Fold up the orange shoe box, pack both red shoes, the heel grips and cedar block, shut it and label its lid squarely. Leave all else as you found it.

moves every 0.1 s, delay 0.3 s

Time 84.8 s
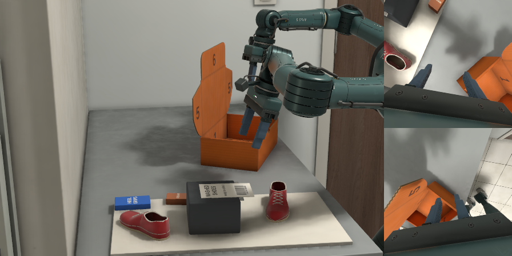C517 R550613716483598488587521545030e630565747 L536624607472596500464489593080e557573532

R478492513484523492500 L514500455505467492500
R474496509484524492500 L514501455505466492500
R472499507484524492500 L514504457504467492500
R472500506485522493500 L512506461504469492500
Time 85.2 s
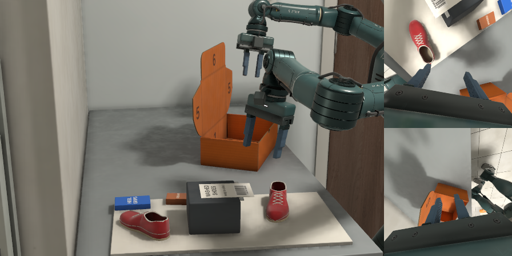C517 R546606724487594470598516507030e628565746 L542625587485599497423491563080e568576517

R482500503491514496500 L507504477503481495500
L503502492501493498500
hold
hold
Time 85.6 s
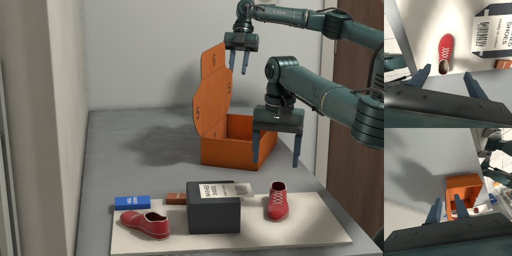C517 R534605728483586452595501468030e616569740 L548626568499600500401499515080e586581503

L500521499500501500504
L501540499
L501546500
L500540500500501500482
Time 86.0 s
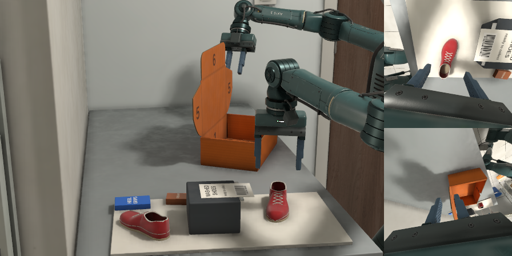C517 R534605728482586452594500466030e616569740 L548627567500600500401500512082e586581503

L500532500
L500524500
L500513500
hold
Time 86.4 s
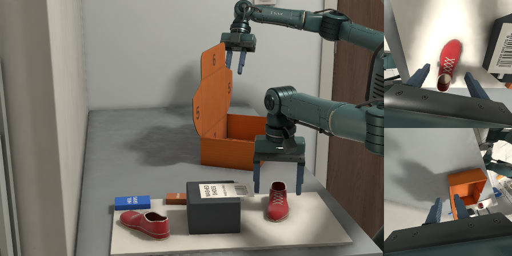C517 R534605728482586452594501466030e616569740 L548644567500600500401500513084e587583503

hold
L500499500500500500460
L500500500500500500460
L500500500500500500460
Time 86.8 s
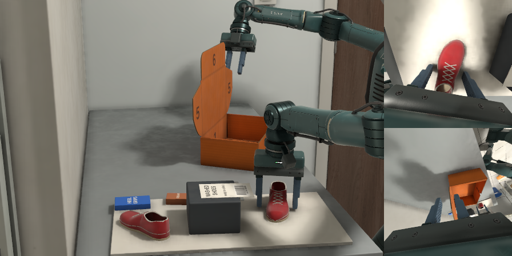C517 R534605728482586452594501466030e616569740 L548650567500600500401500514067e586584503

L500500500500500500460
L500498500500500500490
L500485500500500500490
L500472500500500500490
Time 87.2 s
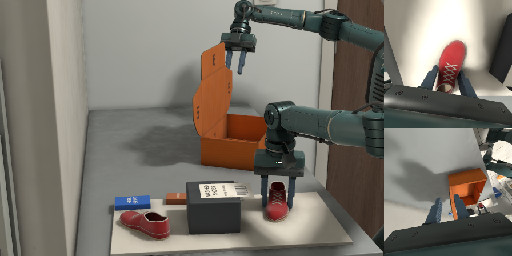C517 R534605728482586452594501466030e616569740 L549650567500600500401500514044e586584503

L500465500500500500490
L500467500
L500479500
hold
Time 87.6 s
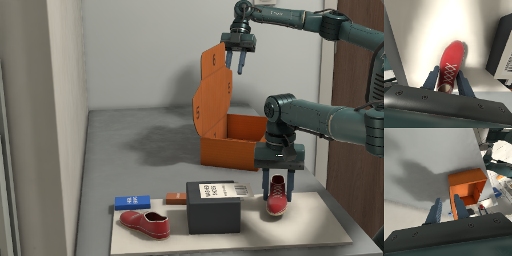C517 R534605728482586452594501466030e616569740 L549642567500600500401500514041e587583503

hold
L500500500
hold
hold
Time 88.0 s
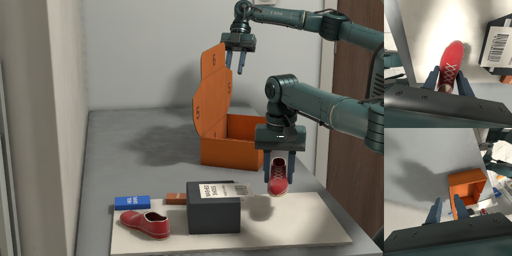C517 R534605728482586452594501466030e616569740 L548635567500600500401500514041e587582503

L499484510499509500500
Re499500500 L499471521499518500500e479489512
L498476536500522501500
L497490547500522500500
L496499552500522500500
L496501553500521500500
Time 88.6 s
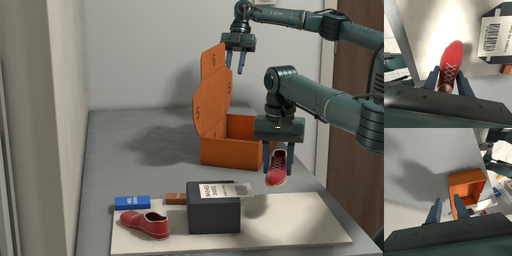C517 R534605728482586452594501466030e616569740 L548629571500600500404500526041e582580505

L497501553500521500500
L497500552500522500500
L496500552501522500500e471493547
L496500553501521500500e475493547
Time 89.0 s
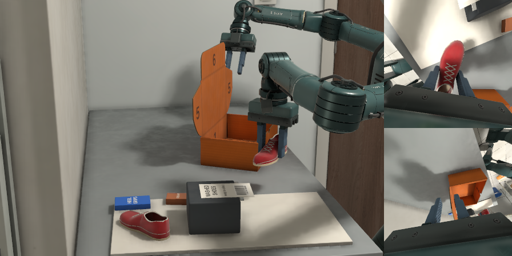C517 R534605728482586452594501466030e616569740 L547627595500600499419501559041e561575525

L496500552500521500500e478496550
L496500553500522500500e482497550
L496501552501522501500
L496501552501522501500
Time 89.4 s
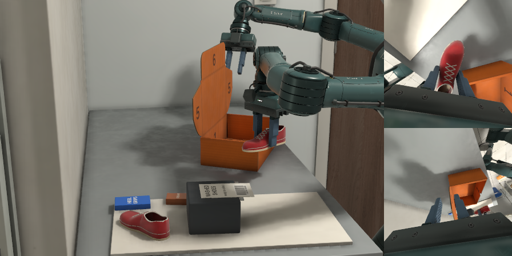C517 R534605728482586452594501466030e616569740 L546627614500600499439501579041e552573540

L496500552500521500500
L497500552500521500500
L497500553500522500500
L496501552501522500500
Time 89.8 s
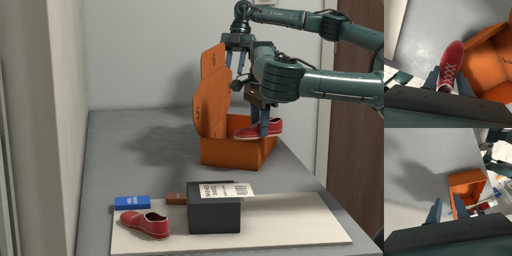C517 R534605728482586452594501466030e616569740 L544627637500600499468500595041e546573562

L496501551501521501500
L496500552500521501500
L496500553500522501500
L496504548500520500500
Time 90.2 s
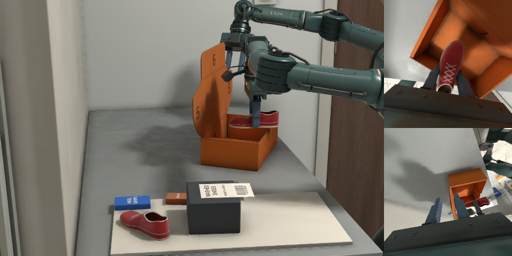C517 R534605728482586452594501466030e616569740 L543627659500600499499501600041e547574585

L496521529501512500500
R500500500 L497539511
L497545500
L499540499500500501500
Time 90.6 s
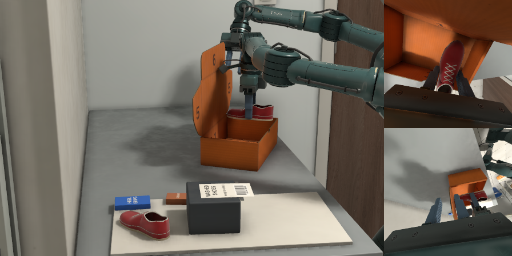C517 R534605728482586452594501466030e616569740 L542629683500600499532501595041e556577611

L499532499
L500523500500500500512
L500513499
hold
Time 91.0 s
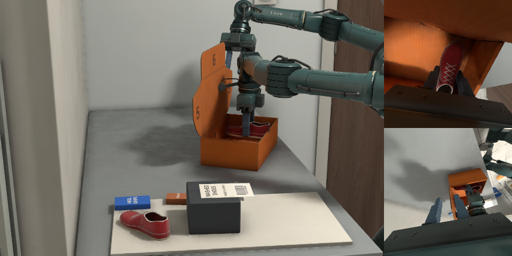C517 R534605728482586452594501466030e616569740 L542647684499600499534501594041e556586611

hold
hold
hold
hold
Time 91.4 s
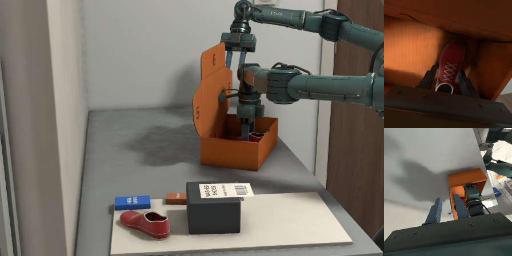C517 R534605728482586452594501466030e616569740 L542652684499600500534501594053e556588611

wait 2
L499499500
hold
L500500500
hold
L501497500
L505482498
L509466497
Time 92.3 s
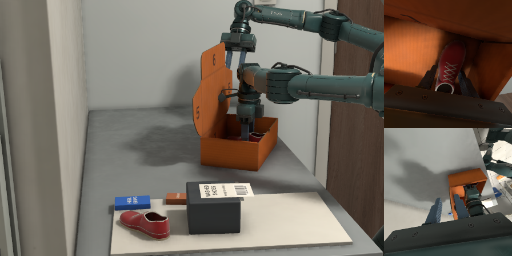C517 R534605728482586452594501466030e616569740 L542651684499600500534501594053e556587611

L510458496
L510456496
L506452495
L500451492500500500532
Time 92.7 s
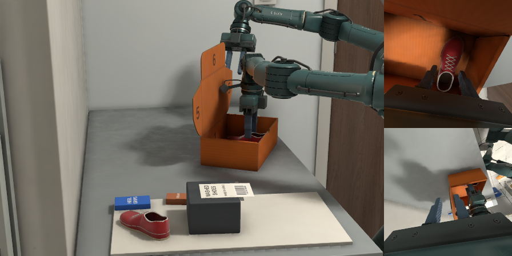C517 R534605728482586452594501466030e616569740 L545640683499600500534500594053e555581609

L490460479500498500500
L482474464500494500500
L477488453501485500500
L477497451501477501500
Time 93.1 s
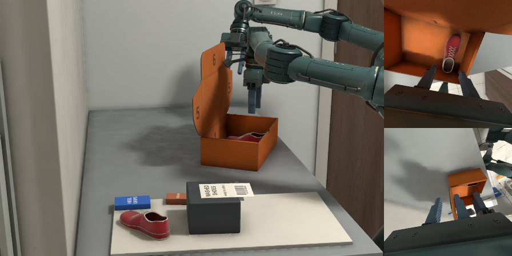C517 R534605728482586452594501466030e616569740 L546622680499600500534500594060e554573606

L476500450502472501500
L476500450502472501500e494498449
L476501450502472501500e497499453
L476500450502472500500e501499452
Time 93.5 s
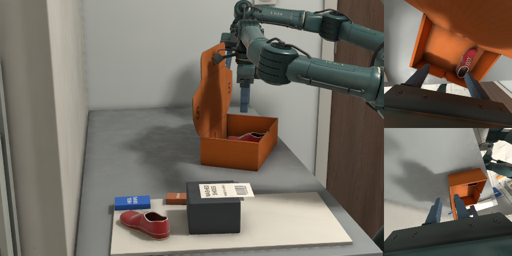C517 R534605728482586452594501466030e616569740 L536617660498600501509499600085e548570589

L476500450502472500500
L476500450503472500500
L477500451503472500500
L476500450503472500500
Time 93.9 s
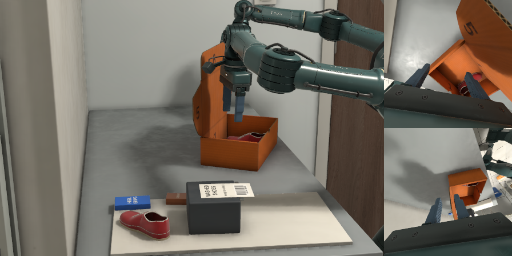C517 R534605728482586452594501466030e616569740 L525617639496600504468495594085e546569568

L476500450503473500500
L476500450503473500500
L476500450503472500500
L476500451503472500500
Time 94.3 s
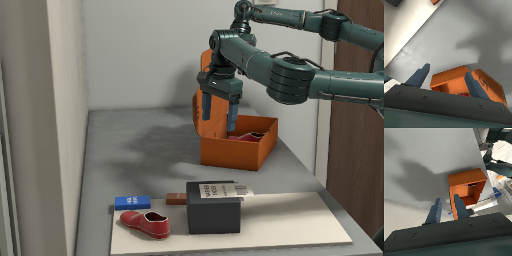C517 R534605728482586452594501466030e616569740 L513617615494600506429491569085e550571546

L476500450503472499500
L476500450504473499500e513501478
L476500450504473499500
L477500451504473500500
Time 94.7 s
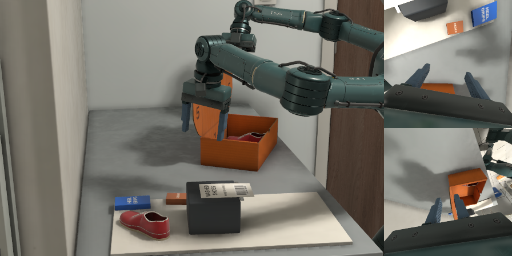C517 R534605728482586452594501466030e616569740 L503617594491599508407489534085e556574534

L477500451504473499500
L476500449505472499500
L476500450505472499500
L476500450505472499500
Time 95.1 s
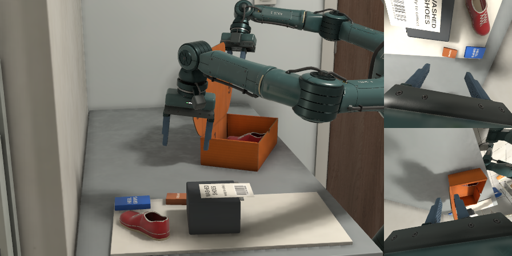C517 R534605728482586452594501466030e616569740 L494617576489599510401489498085e559574528

L476501451505473498500
L477505452505473498500
L482518463505473498500
L487529474505475499500
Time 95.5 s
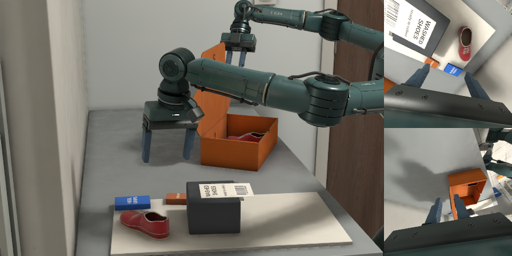C517 R534605728482586452594501466030e616569740 L482617552487598513412494453085e560575526

L492522486503484499500
L497508496
hold
hold
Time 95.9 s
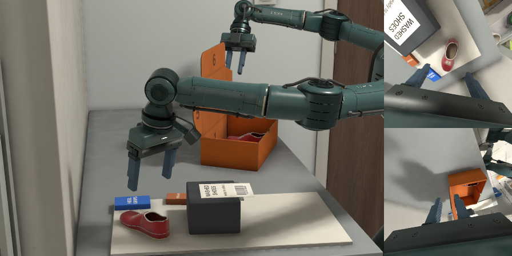C517 R534605728482586452594501466030e616569740 L476626539485598514433501426085e559579528

L497520504
L494540508499501501500
L494547508
L496540505500501500481
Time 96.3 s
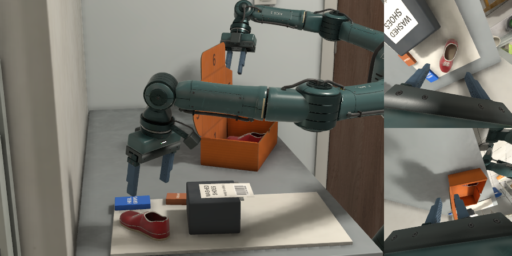C517 R534605728482586452594501466030e616569740 L476627540485598514433500426085e559579528

L498532502500501500500
L499523501
L500512500500501501500
hold
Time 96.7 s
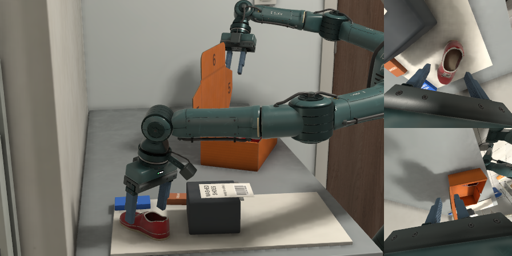C517 R534605728482586452594501466030e616569740 L474645542485598514432500427078e557585530

L500500500500500500500
L500500500500500500460
L500500500500500500460
L500500500500500500460
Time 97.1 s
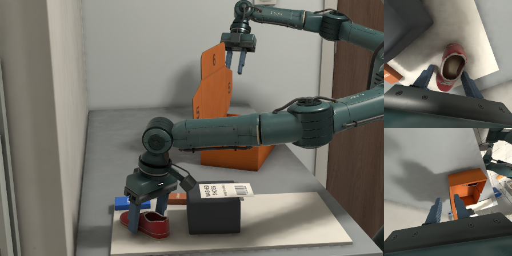C517 R534605728482586452594501466030e616569740 L474649543484598514431499428066e557588531

L500500500500500500460
L500500500500500500460
L500500500500500500490
L500497500500500500490e499495500
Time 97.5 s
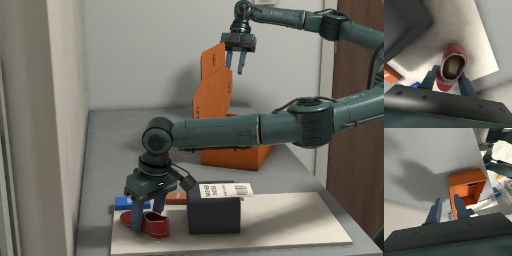C517 R534605728482586452594501466030e616569740 L474650543484598514431499428046e557588531

L500485500500500500490
L500471500500500500490
L501465500500500500490
L501467500
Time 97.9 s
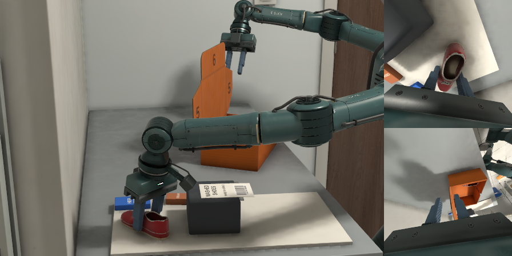C517 R534605728482586452594501466030e616569740 L474649543484598514431499428039e557587531

L500479500
hold
hold
hold
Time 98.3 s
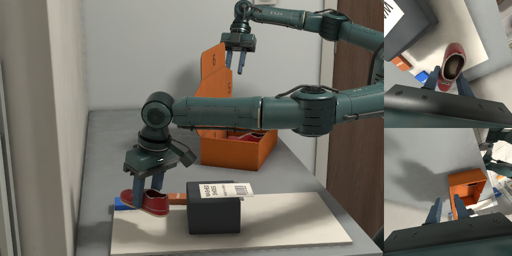C517 R534605728482586452594501466030e616569740 L474635543484598514431499428039e557582530

hold
hold
L509483494500498500500
L520469488500497500500
L535474480500496500500
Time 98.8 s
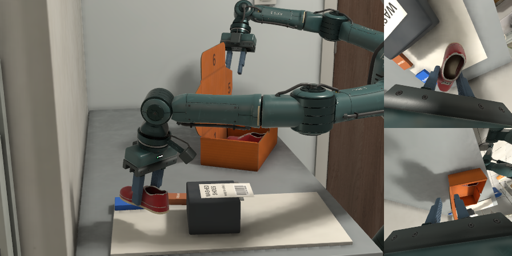C517 R534605728482586452594501466030e616569740 L474635543484598514431499428039e557581530

L544490481500496500500
L542499503501496500500
L535500529501496499500
L526500547500496499500
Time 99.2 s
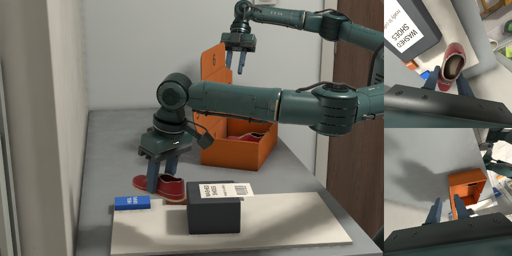C517 R534605728482586452594501466030e616569740 L486626536483598513435499424039e569579515

L520501553500496499500
L517501554500496499500
L517501555501496500500e488495510
L516500555501497500500e486495512
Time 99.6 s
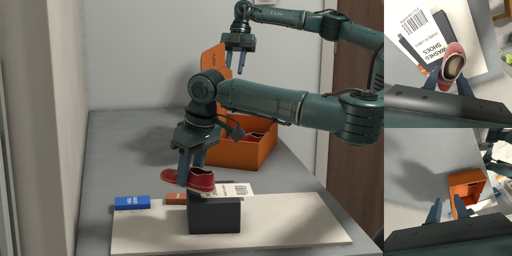C517 R534605728482586452594501466030e616569740 L498626549483598512439499421039e575580510

L516500554501497500500e484494515
L516501554500496500500
L516500554500496500500
L517500554501496500500
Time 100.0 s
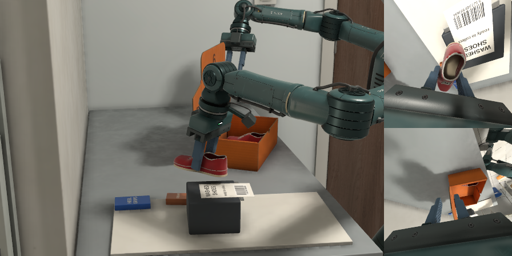C517 R534605728482586452594501466030e616569740 L506626575482598511444499417039e568578516

L517501554501496500500
L517501554501496499500
L516500553500496499500
L516499553500496500500e479493539
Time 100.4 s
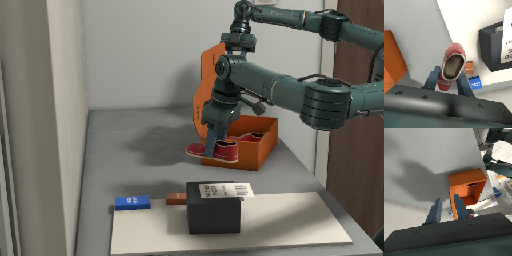C517 R534605728482586452594501466030e616569740 L513626595481598510449499414039e562577524

L516500554501496500500e481492542
L516500554501496500500
L517501554501496500500
L517500554500496500500
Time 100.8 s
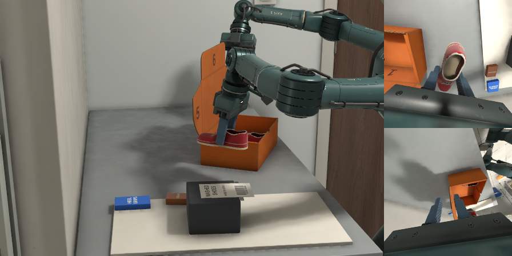C517 R534605728482586452594501466030e616569740 L520626618482598509454499411039e553575539

L517500554500496500500
L517500553500496500500
L517500554501496500500
L516500554501497500500
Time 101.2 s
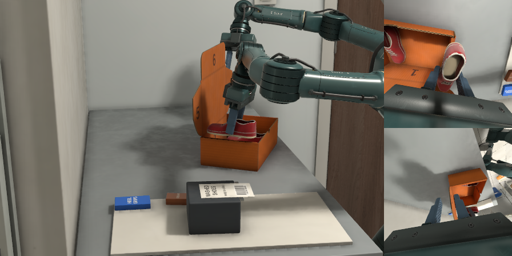C517 R534605728482586452594501466030e616569740 L528627641481598508460499409039e547573560

L516504551501497500500
L510521531
L503539510
L499545500
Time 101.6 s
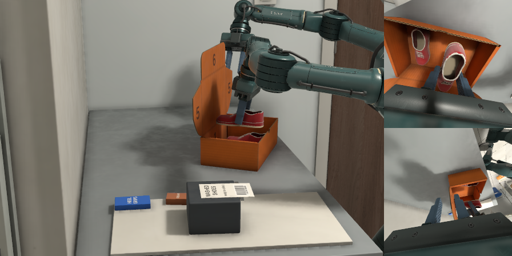C517 R534605728482586452594501466030e616569740 L536627667481598507465500406039e548573588

L499541499
L500532500
L500524500500500500512e500507502
Re500496499 L500513499e500502501
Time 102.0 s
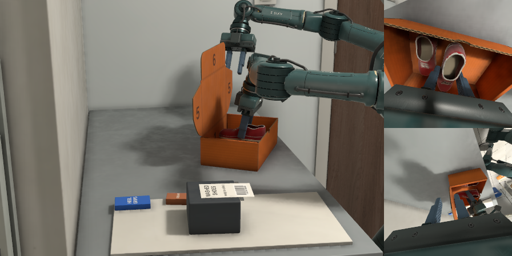C517 R534605728482586452594501466030e616569740 L537642669481598507466500406039e548579591

Le500501501
hold
hold
hold
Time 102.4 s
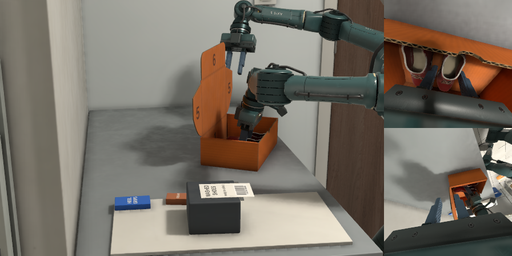C517 R534605728482586452594501466030e616568740 L537651669481598507466500406051e548584591

hold
hold
L507482498
L514465495
L517457494
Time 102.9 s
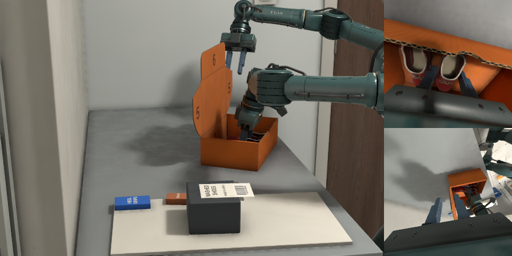C517 R534605728482586452594501466030e617567740 L537651669481598507466500406051e548584591

L516459492
L512461485
L507465474499500500531
L497478460500499500500
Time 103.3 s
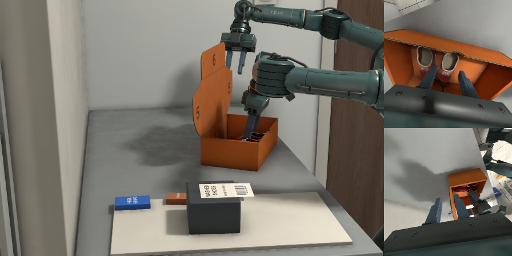C517 R534605728482586452594501466030e617567740 L543635666481598507466500406051e547575588

L488491451500498500500
L483499446500496500500
L482500446499495500500
L482500447499495500500
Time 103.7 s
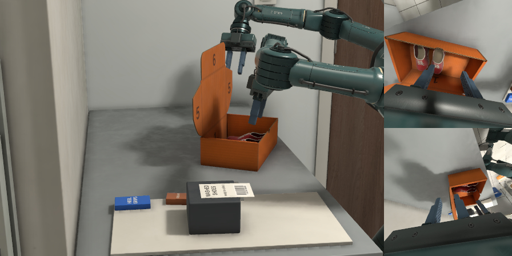C517 R534605728482586452594501466030e617567740 L542624651480598507467500406073e546570572

L482500446499495500500
L483500446500494500500e515503453
L483500446500494500500e518503455
L483500447500495500500e521503456
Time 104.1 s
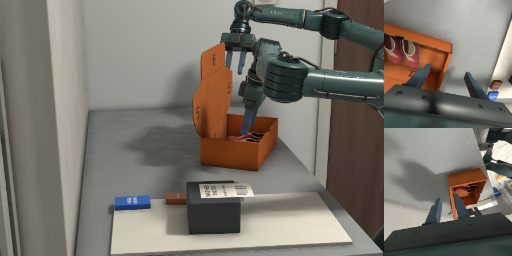C517 R534605728482586452594501466030e617567740 L534624628480598505474500403082e549572550

L482500447499495500500
L483500447499494500500
L483500447500494500500
L483500446500494500500
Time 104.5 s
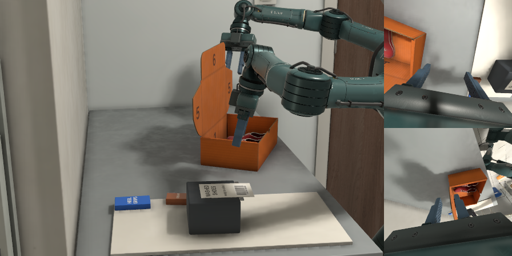C517 R534605728482586452594501466030e617568740 L528624608479598504481500402082e555573535

L482500445499494500500
L482500446499495500500
L482499447500495500500
L480499448500494500500
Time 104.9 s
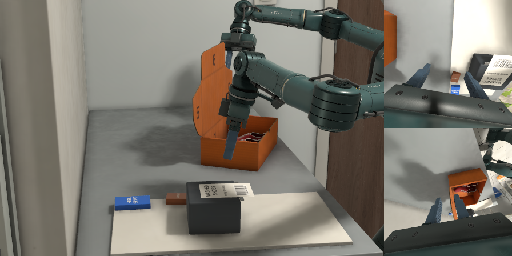C517 R534605728482586452594501466030e617567740 L520624585479598503489500401082e565576520

L476500453500494500500
L464500470499494500500e493496506
L453500489499494500500e476493520
L448499509500495501500e465492532
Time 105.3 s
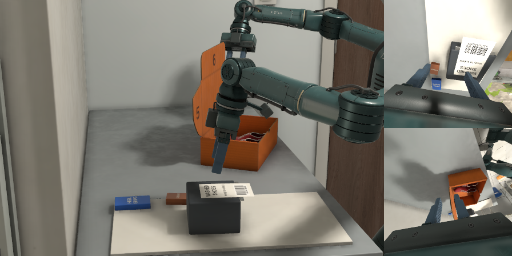C517 R534605728482586452594501466030e617567740 L510624561479598501498500400082e576579510

L448500521500495501500
L448499526500495501500
L449500526500495501500
L452504525500494501500
